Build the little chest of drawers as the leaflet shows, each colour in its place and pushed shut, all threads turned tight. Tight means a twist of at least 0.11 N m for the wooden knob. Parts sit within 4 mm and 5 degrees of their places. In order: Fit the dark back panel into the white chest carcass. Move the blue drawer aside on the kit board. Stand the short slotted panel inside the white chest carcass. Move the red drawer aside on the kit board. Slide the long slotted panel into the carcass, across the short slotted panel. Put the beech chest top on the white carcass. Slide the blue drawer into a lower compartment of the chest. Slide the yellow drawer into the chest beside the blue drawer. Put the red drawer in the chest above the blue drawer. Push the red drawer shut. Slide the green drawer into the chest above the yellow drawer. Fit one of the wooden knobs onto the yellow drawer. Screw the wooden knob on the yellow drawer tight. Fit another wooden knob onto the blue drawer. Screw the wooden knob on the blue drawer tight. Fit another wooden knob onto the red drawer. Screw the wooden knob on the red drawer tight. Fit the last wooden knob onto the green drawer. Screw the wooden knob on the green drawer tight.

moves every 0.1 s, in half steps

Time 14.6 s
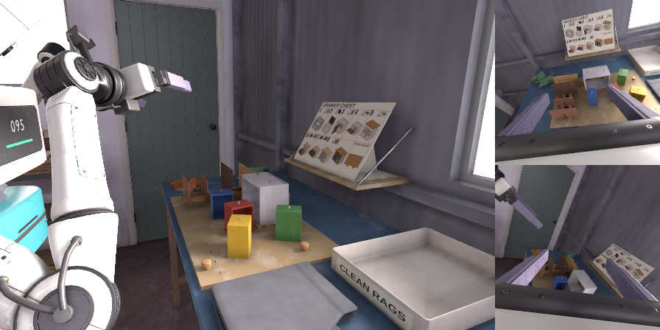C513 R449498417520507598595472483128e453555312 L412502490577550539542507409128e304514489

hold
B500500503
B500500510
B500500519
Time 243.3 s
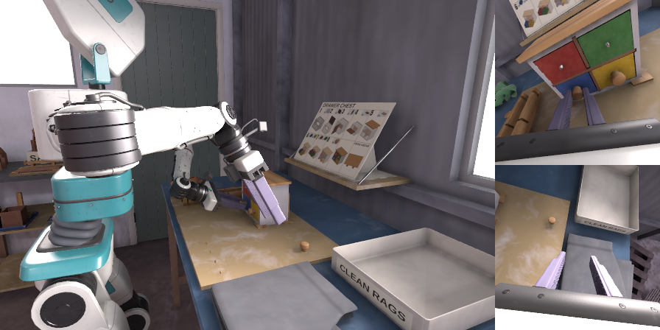C513 R515570405547588503536485408054e454512334 L495601512580540546535532412024e429541548

L503500502605502541500
L502498501567500527500
L503500500527502511510
L502500501506502502508
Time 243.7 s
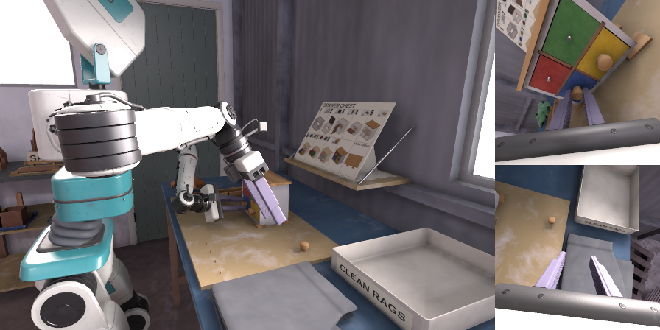C513 R515570405547588503536485408054e454512334 L495600512573526563523578442024e436541531

hold
L502500501496500499500
L502502501490500497500
L500504500454500484500
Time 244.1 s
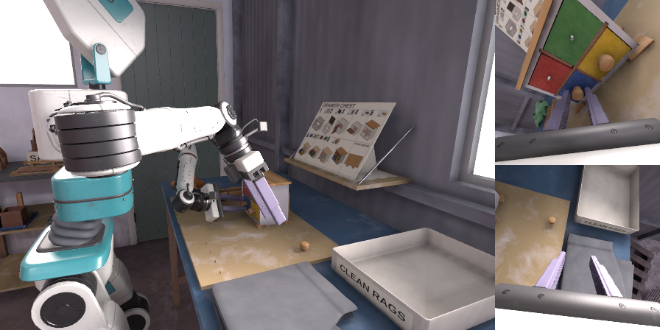C513 R516570405547588503536485408054e454512334 L495600512573528562523576439032e436541533

L500502497415500469500
L501500498396500461500
L501502498392500459500e425508612
L501500496392500459500
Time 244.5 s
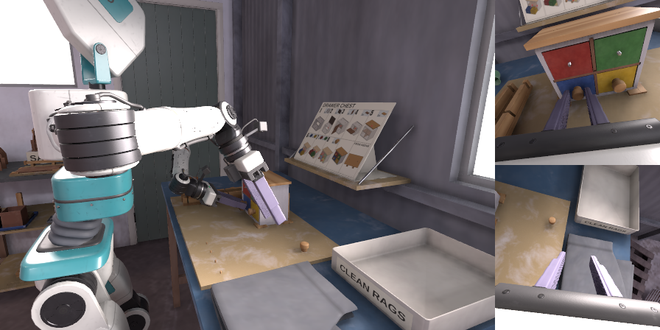C513 R515570405547588504536485408054e454512334 L495601512585543531536497407032e424542555

L501498496392500459500
L500498497394500460500e399534568
L500500497398500461488
L500500497433502475500
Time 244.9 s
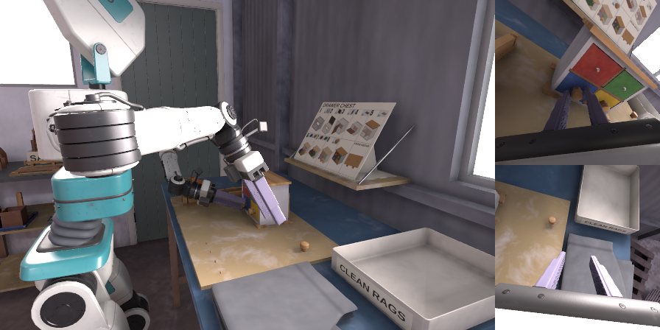C513 R515570405547588504536485408054e454512334 L495601511596529503525425438032e402549570

L498502499475502490500
hold
hold
L502500501
L502500501504500501500
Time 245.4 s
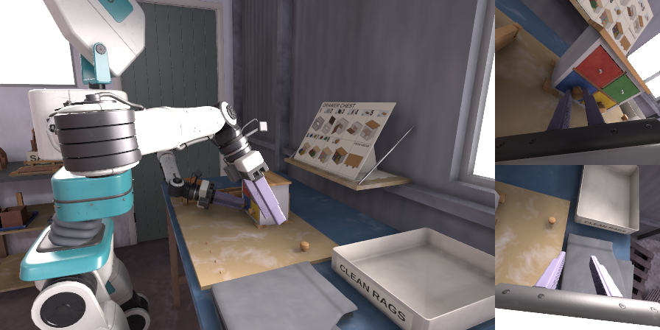C513 R515570405547588503536485408054e454512334 L495600511596526501522421442025e399551571

L502500501536500513495e536480490
L503502502577498528500
L503502502601500536500e596462448
L503502502606500540500
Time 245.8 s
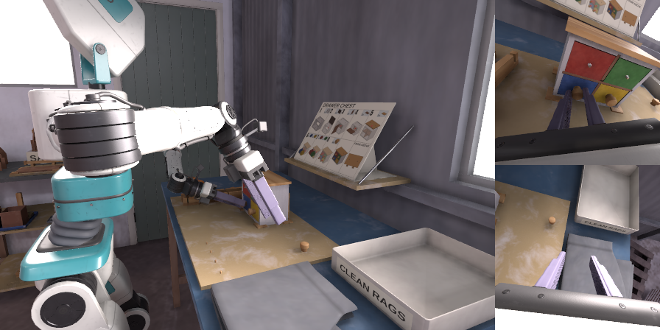C513 R515570405547588503536485408054e454512334 L495601511590539518533463413025e412545565

L502502504609500540500
L502502504610502541500e591480394
L502502504610502541500
L503500502608502541500
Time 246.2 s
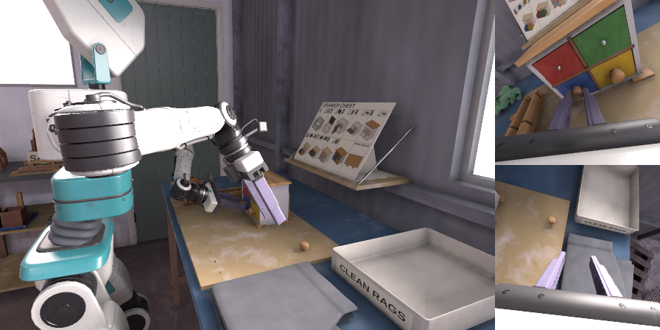C513 R515570405547588503535485408054e454512334 L495601512577536552532548419024e432541543

L503498502578500530500
L504500501535500514510
L503500502509502505508
L502500501499502502500
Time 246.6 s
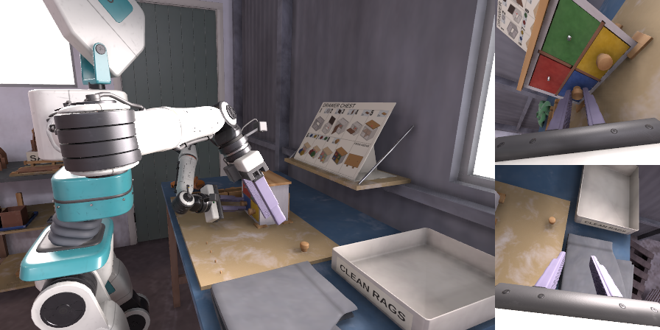C513 R515570405547588503536485408054e454512334 L495600512573526564523578442024e436541531

L503500500496502499500
L503502500494500498500
L500502500464500487500
L498504499421500471500
